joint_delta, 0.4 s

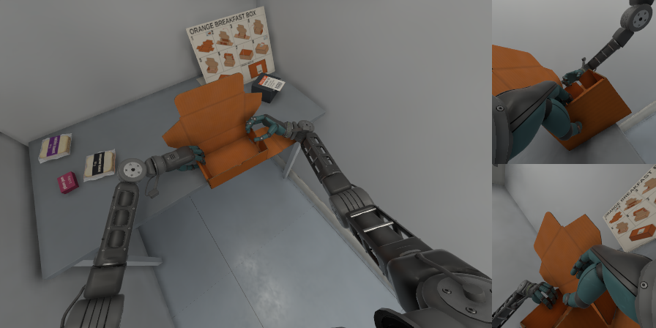R joints 32 22 -4 51 123 -78 -29, 619 -236 899, -18 98 -8, 90 20 39, 41, tips 15 19 125, 21 74 126, 4 75 125, -11 64 122. L joints 37 16 -32 77 85 -62 -64, 601 -4 854, 15 -46 -88, -13 87 -47, 13, tips 16 -33 122, 25 -60 126, 4 -62 125, -13 -65 121. Torso joints 288. Base. Camera 222 -28 1436, 45 -20 -87, -41 -91 0

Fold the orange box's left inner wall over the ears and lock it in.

R485497502504500503500512t493489499i500500500m500500500r498499500 L486502513505520501484488t502478492i495523489m500510495r501503500 T499 B500500500
